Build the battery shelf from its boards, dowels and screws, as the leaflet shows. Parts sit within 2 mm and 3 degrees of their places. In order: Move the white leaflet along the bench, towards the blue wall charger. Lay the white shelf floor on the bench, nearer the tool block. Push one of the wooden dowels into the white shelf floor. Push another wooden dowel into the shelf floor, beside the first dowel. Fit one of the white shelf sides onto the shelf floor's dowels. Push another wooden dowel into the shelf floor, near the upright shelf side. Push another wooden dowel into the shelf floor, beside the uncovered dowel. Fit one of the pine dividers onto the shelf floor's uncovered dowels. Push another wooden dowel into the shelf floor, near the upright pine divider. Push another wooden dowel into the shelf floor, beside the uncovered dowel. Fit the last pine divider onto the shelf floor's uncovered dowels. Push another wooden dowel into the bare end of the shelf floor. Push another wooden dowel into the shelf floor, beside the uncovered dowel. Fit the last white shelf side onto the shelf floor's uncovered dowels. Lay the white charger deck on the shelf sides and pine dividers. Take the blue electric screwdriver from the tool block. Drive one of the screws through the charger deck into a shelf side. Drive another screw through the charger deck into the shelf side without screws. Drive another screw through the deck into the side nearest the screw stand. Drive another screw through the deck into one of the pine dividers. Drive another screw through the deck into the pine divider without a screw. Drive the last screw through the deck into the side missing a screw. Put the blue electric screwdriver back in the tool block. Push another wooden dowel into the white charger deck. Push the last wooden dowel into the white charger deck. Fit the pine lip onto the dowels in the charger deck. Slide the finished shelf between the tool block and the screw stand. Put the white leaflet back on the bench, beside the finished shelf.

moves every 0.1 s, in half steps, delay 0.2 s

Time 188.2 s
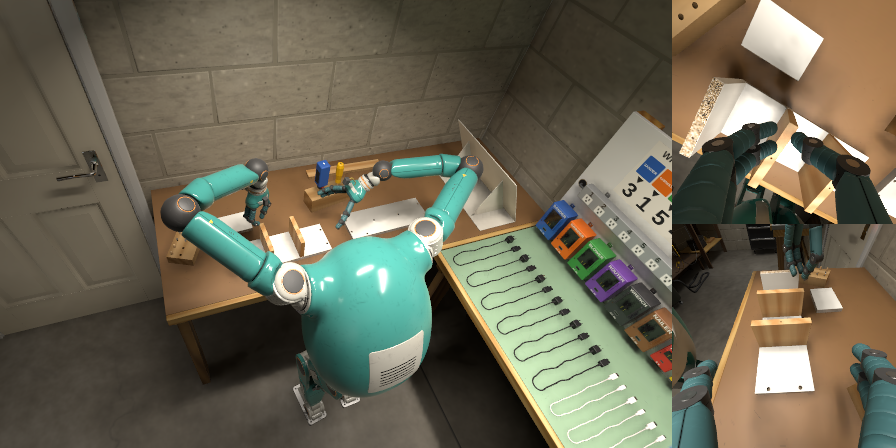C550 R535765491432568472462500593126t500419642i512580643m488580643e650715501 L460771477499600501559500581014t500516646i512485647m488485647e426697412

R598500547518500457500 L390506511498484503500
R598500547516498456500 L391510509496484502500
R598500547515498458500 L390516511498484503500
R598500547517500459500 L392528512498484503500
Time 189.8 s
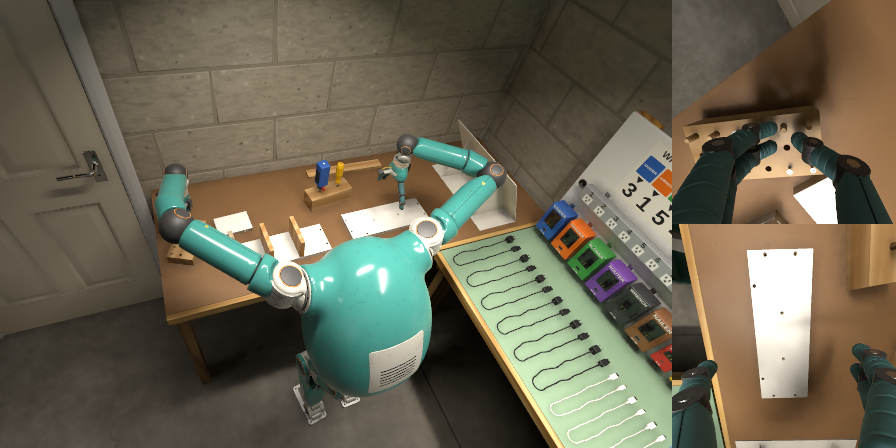C550 R590765517500600500462500592126t500419642i512580643m488580643e659710491 L398793483495600494526507596014t500516646i512485647m488485647e422713418

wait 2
Re501514503 L498510499e492512498
L497516498
L498514496
Lt500496501i500505500m500505500
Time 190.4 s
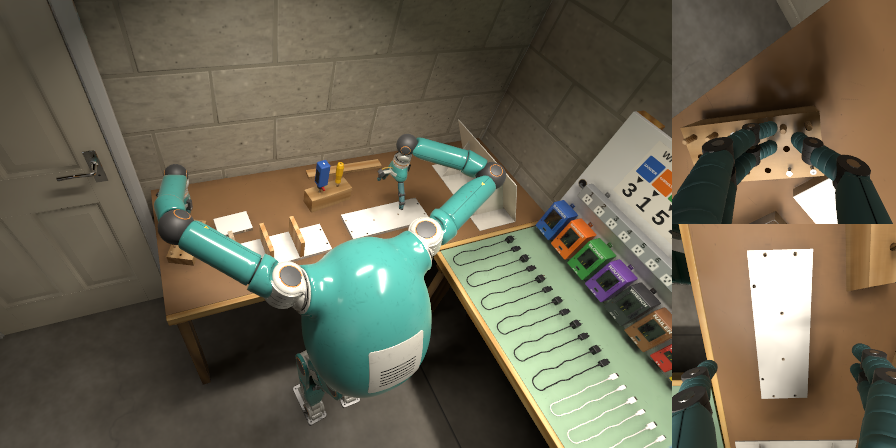C550 R590766517500600500462501592126t500419642i512580643m488580643e659713491 L397795482495600494526507596013t500516645i512485647m488485647e421716418

Lt500495500i500506500m500506500
Lt500495500
Lt500494500i500506500m500506500
Lt500495500i500506500m500506500
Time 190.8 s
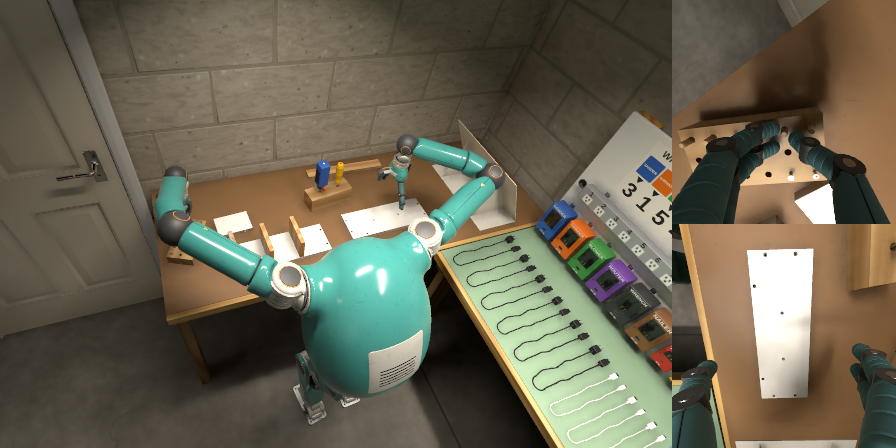C550 R590765517500600500462500592126t500419642i512580643m488580643e659712491 L397795482495600494526507596005t500512646i512489647m488490647e421715417

Lt500497500i500503500
Lt500498499i500503498m500501499
hold
hold
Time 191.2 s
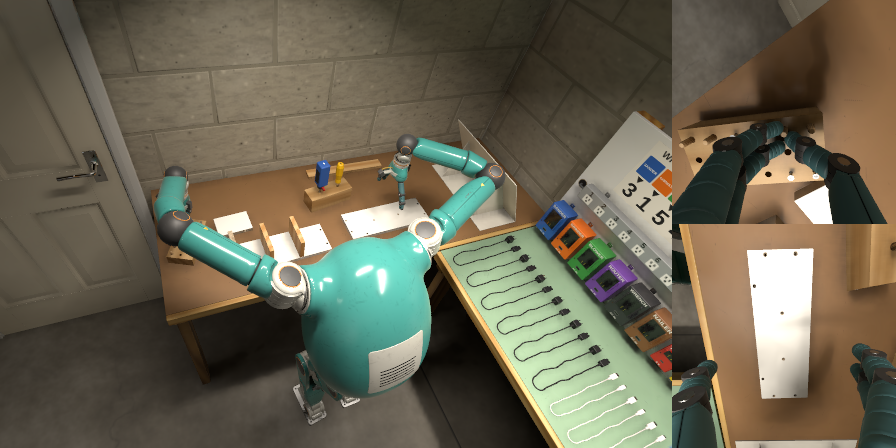C550 R590765517500600500462500592126t500419642i512580643m488580643e659712491 L397795482495600494526507596000t500510646i512491648m488495647e421715417

hold
L500500500
L500494500
L500486500
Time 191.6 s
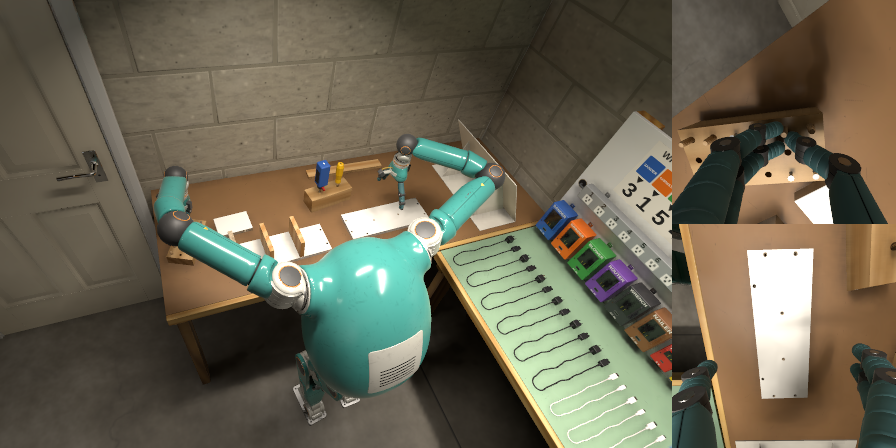C550 R590765517500600500461500592126t500419642i512580643m488580643e659712491 L397795482495600494526507596000t500510646i512491647m488494646e421715417

L500480500
L500480500
L499472502
L500468500
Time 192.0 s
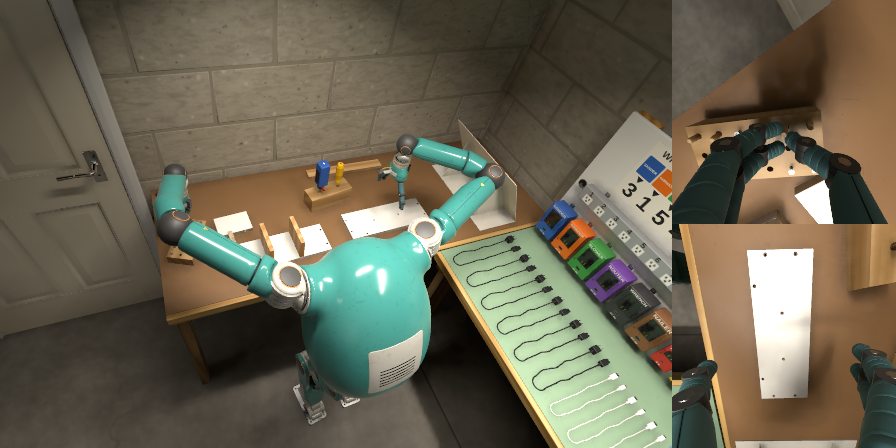C550 R590765517500600500461500592126t500419642i512580643m488580643e659712491 L397791482495600494526507596000t500510646i512491647m488494646e421714417

L500478500
hold
hold
hold
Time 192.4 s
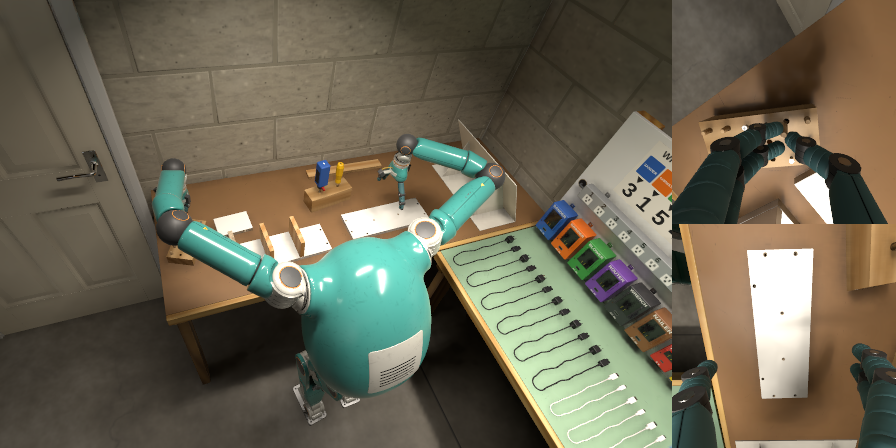C550 R590765517500600500461500592126t500419642i512580643m488580643e659712491 L397787482495600494526507596000t500510646i512491647m488494646e422712416

hold
L502476501
L509452501
L540444502
L574454503
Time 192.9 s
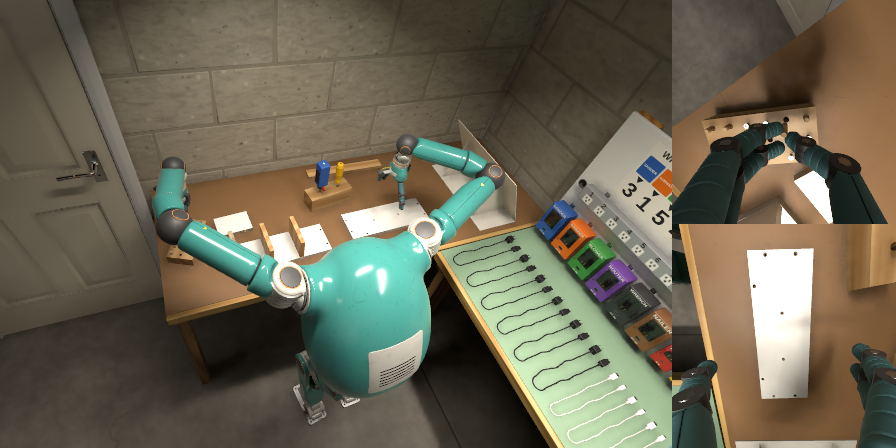C550 R590765517500600500461500592126t500419642i512580643m488580643e659712491 L398782482495600494526507596000t500510646i512491647m488494646e422711415

L595462507500498500500e510466490
L603470509e513468501
L603474509
L604476507
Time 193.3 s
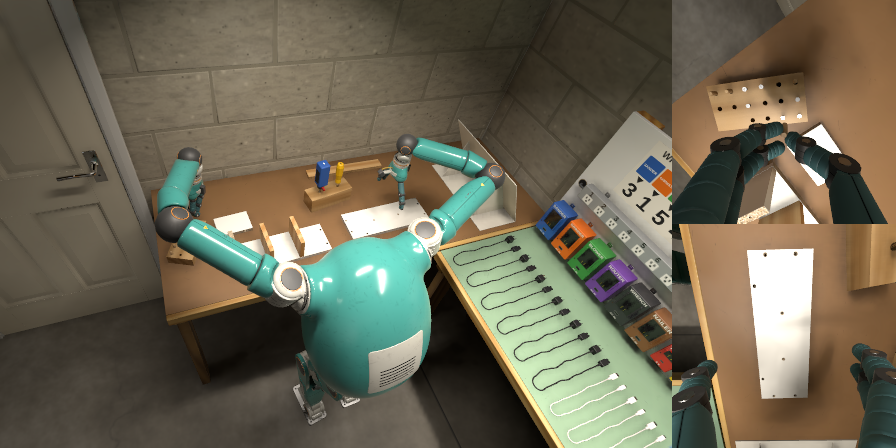C550 R590765517500600500461500592126t500419642i512580643m488580643e659712491 L414774483494600495525507596000t500510646i512491647m488494646e423706413

L604474507
L606478508
L606486508e523476527
L606494508e528474532
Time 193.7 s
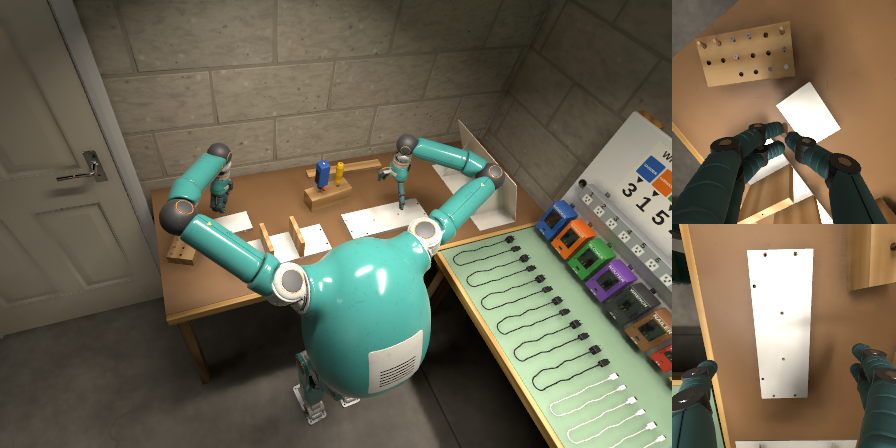C550 R590765517500600500461500592126t500419642i512580643m488580643e659712491 L439768485494600494525507597000t500510646i512491647m488494646e427699417

L606498508
L608500509
L608500509
L606500508e543480546
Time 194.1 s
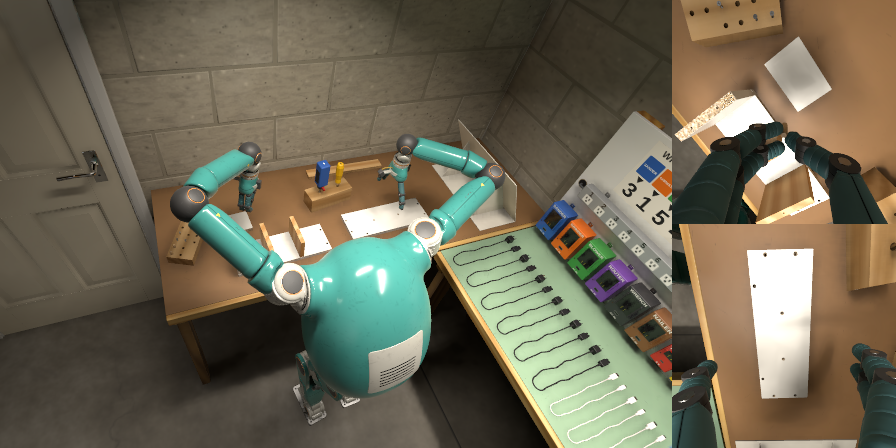C550 R590765517500600500461500592126t500419642i512580643m488580643e659712491 L460767487494600494525507596000t500510646i512491647m488494646e432695422

L609500507
L607500506
L609500507503500499500
L606502508
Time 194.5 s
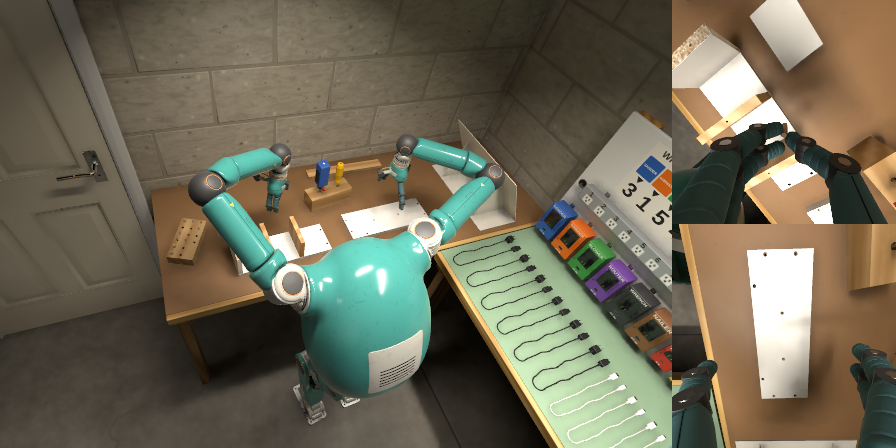C550 R590765517500600500461500592126t500419642i512580643m488580643e659712491 L483767489494600494525507596000t500510646i512491647m488494646e441692433

L604510507e567488548
L599522509
L581550507
L566578506
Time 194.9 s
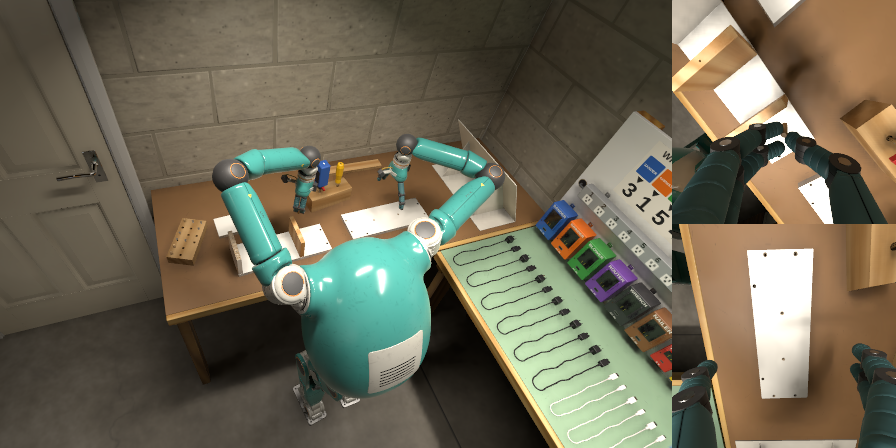C550 R590765517500600500461500592126t500419642i512580643m488580643e659712491 L508769491494600496525506597000t500510646i512491647m488494646e458689446

L555588504
L549580503
L537560503
L524540502
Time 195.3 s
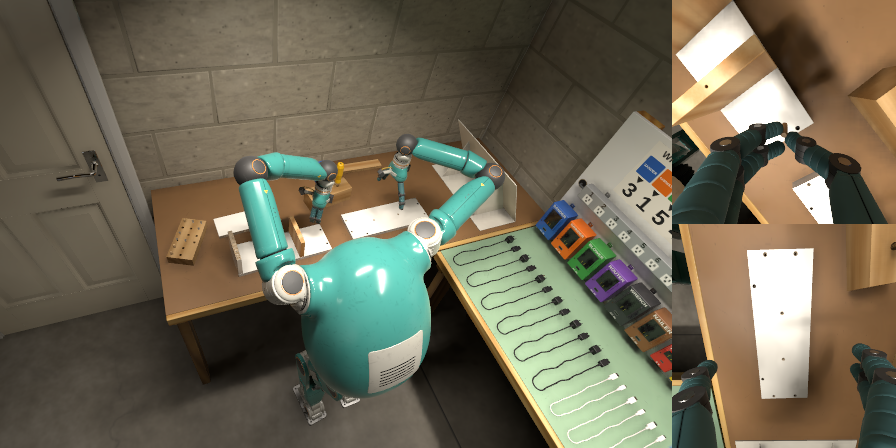C550 R590765517500600500461500592126t500419642i512580643m488580643e659712491 L520784492494600495525506597000t500510646i512491647m488494646e466695455

L511520502
hold
hold
hold
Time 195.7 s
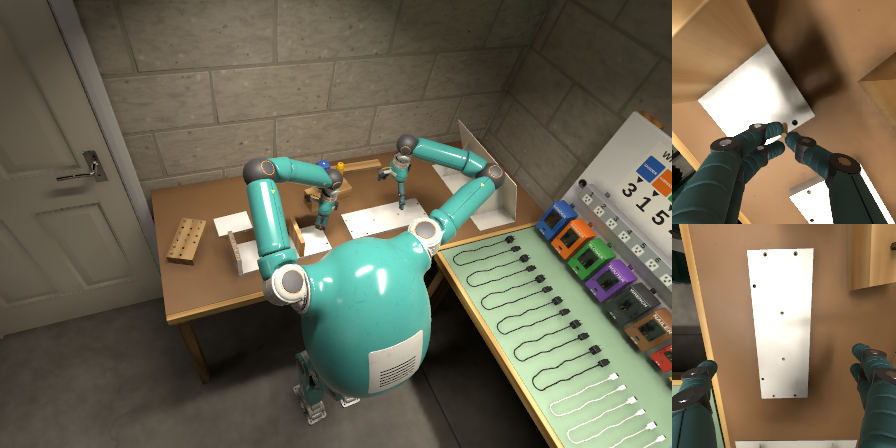C550 R590765517500600500461500592126t500419642i512580643m488580643e659712491 L524792492494600495525506597000t500510646i512491647m488494646e471700460

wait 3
L501506505
L504512514503500499500
L505516515
L504514514503500499500
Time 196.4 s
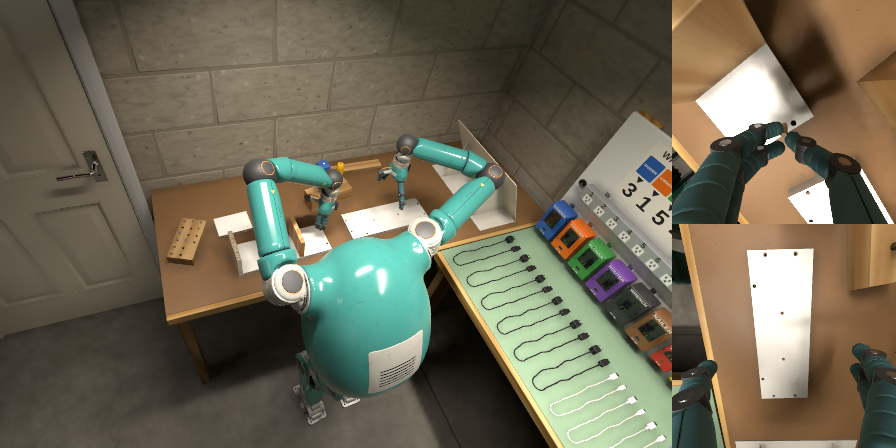C550 R590765517500600500462500592126t500419642i512580643m488580643e659712491 L525793494494600496525505597000t500510646i512491647m488494646e472701460

L502512508
L503512502e510500503
L503512499
L502508501
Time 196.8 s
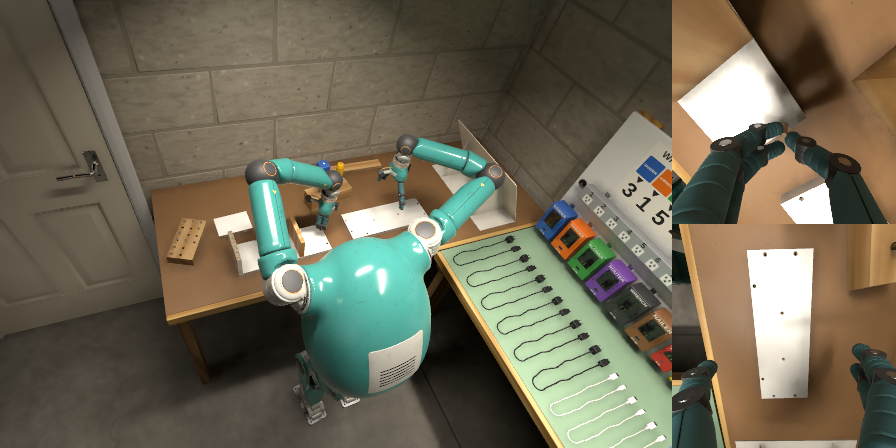C550 R590765517500600500461500592126t500419642i512580643m488580643e659712491 L525796495495600497525504597000t500510646i512491647m488494646e473702461

L500506500
Lt500498499i500502500
hold
hold
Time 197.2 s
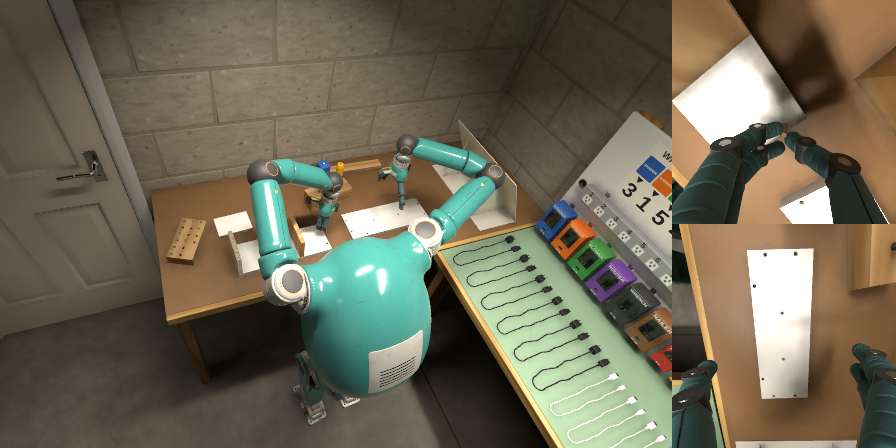C550 R590765517500600500461500592126t500419642i512580643m488580643e659712491 L526797495495600498525504597000t500509646i512491647m488494646e474703462

hold
L500504500
L500506500t500499499i500502499
L500506500t500499500i500501500
Lt500501500i500499500m500499500
Lt500502500i500498500m500497500
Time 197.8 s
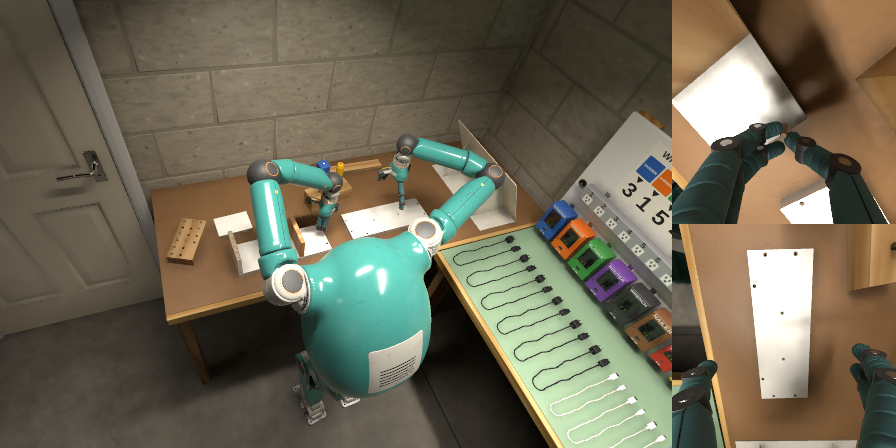C550 R590765517500600500461500592126t500419642i512580643m488580643e659712491 L526798495495600498525504597000t500509645i512491647m488494646e474703462

Lt500504500i500496500m500496500
Lt500505500i500495500m500495500
Lt500505500i500495499m500494500
Li500497499m500495500
